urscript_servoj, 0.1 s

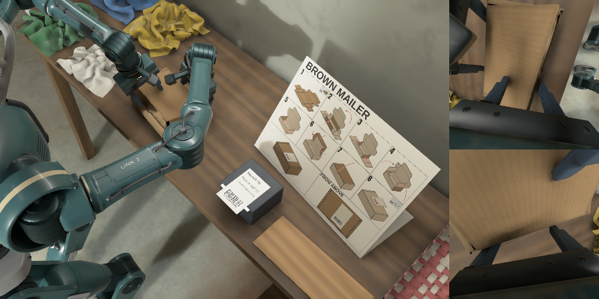R joints 88 13 -93 58 -81 74 49, 590 -27 52, 4 27 -96, 10 96 27, 100. L joints 106 21 -108 102 88 -71 -16, 475 35 94, 26 -3 -97, -96 11 -26, 63. Torso joints 311. Base. Camera 8 -779 1094, 40 43 -81, 73 -68 0
servoj([1.5278, 0.2249, -1.6155, 1.0045, -1.4069, 1.2888, 0.8538]) # right
rq_move(24) # right
servoj([1.8546, 0.3656, -1.8790, 1.7729, 1.5396, -1.2396, -0.2774]) # left
rq_move(110) # left
set_torso([0.311])
set_base([0.000, 0.000, 0.0000])

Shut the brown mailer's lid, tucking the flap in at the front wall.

servoj([1.5278, 0.2244, -1.6154, 1.0030, -1.4066, 1.2891, 0.8529]) # right
servoj([1.8086, 0.3365, -1.8546, 1.6530, 1.6794, -1.3082, -0.4034]) # left
